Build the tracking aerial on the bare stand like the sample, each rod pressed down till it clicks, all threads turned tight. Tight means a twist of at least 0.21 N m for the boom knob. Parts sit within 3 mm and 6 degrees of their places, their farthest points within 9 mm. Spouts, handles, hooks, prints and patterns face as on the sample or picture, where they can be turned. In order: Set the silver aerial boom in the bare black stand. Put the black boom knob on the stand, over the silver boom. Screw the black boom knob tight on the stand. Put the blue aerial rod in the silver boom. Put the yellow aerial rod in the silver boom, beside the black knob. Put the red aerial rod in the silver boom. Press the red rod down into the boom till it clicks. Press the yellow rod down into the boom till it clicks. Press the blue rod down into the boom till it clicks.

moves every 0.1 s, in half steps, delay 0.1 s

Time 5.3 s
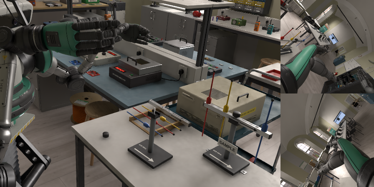C525 R478532418586484549548490413096t515488623i521606624m504606625r487607622l472604602e417617377 L496561527500492400400500500096t515512623i521394624m504394625r487393622l472396602e426638588

B509495489
hold
hold
hold
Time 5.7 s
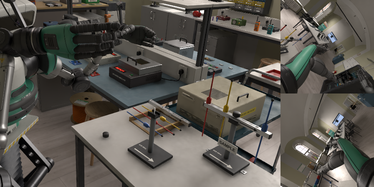C525 R478531415587484548546490412096t515488623i521606624m504606625r487607622l472604602e417617375 L498561524498492400400500502096t515512623i521394624m504394625r487393622l472396602e430638585

hold
hold
hold
hold
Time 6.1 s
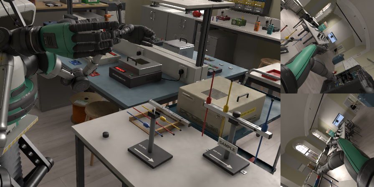C525 R478531415587484547546490412096t515488623i521606624m504606625r487607622l472604602e417617375 L498561524498492400400500502096t515512623i521394624m504394625r487393622l472396602e430638585

hold
hold
hold
Li501500500r500505501
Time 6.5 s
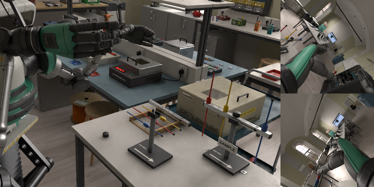C525 R478531415587484548546490412096t515488623i521606624m504606625r487607622l472604602e417617375 L498561524498492400400500502096t515512623i521394624m504394625r487393622l472396602e430638585

Lm501500500r500528499l501515506
Li502500500m502500500r501560478l505546502
Lr502557452l507562477
Lr505532448l505545454
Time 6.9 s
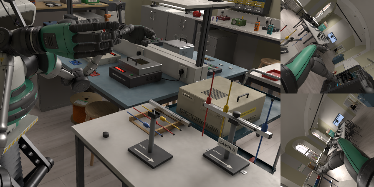C525 R478531415587484547546490412096t515488623i521606624m504606625r487607622l472604602e417617375 L498561524498492400400500502096t515512623i523395624m506394625r489453598l475445602e430638585

Ll503516459
Lr500500489l501501482
Ll501499494
L504502507502500501500t500496501i500507501m500504500l501500497
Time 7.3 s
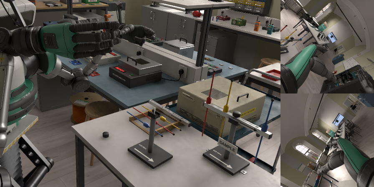C525 R478531415587484547546490412096t515488623i521606624m504606625r487607622l472604602e417617375 L498561524498492400400500502096t515512623i523394624m506394625r490460567l479461562e430638585

L512508522508498502500t500490501i500513501m500510500
L522522539515494504500t500489501i501514500m500512500
L527550551523492508500t500487500i501511500m500512500
L527574558528490510500t500488500i500512500m500512500
